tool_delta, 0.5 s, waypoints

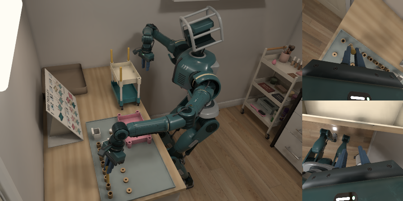R 14 826 1429, -1 100 0, -65 0 76, 34. L -134 896 639, -25 94 -22, -66 0 75, 13. Base. Camera 1049, 4 61 79, 100 -7 0

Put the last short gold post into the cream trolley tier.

R500500500500500500500 L457549426493500518487 B500500500
